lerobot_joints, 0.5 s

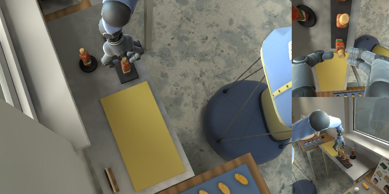R joints 118 35 -122 107 -68 23 -33, 725 -185 142, -10 6 -99, -97 -22 8, 36, tips 0 -30 159, 15 28 160, -15 29 160. Torso joints 624. Base. Camera 717 325 1342, -4 -28 -96, -99 15 0
{"j1.pos": 117.8, "j2.pos": 34.8, "j3.pos": -122.2, "j4.pos": 107.3, "j5.pos": -67.6, "j6.pos": 23.2, "j7.pos": -33.1, "grip.pos": 24, "thumb_x.pos": 0.0, "thumb_y.pos": -29.9, "thumb_z.pos": 159.0, "index_x.pos": 15.2, "index_y.pos": 28.5, "index_z.pos": 160.3, "middle_x.pos": -15.2, "middle_y.pos": 28.9, "middle_z.pos": 160.1, "t1.pos": 623.6, "forward.pos": 0.0, "left.pos": 0.0, "turn_left.pos": 0.0}

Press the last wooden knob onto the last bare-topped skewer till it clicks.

{"j1.pos": 121.9, "j2.pos": 34.9, "j3.pos": -121.3, "j4.pos": 109.0, "j5.pos": -69.7, "j6.pos": 25.2, "j7.pos": -31.9, "grip.pos": 24, "thumb_x.pos": 0.0, "thumb_y.pos": -30.0, "thumb_z.pos": 159.4, "index_x.pos": 15.2, "index_y.pos": 28.8, "index_z.pos": 160.0, "middle_x.pos": -15.2, "middle_y.pos": 28.7, "middle_z.pos": 160.2, "t1.pos": 623.9, "forward.pos": -0.2, "left.pos": 0.1, "turn_left.pos": 0.0}
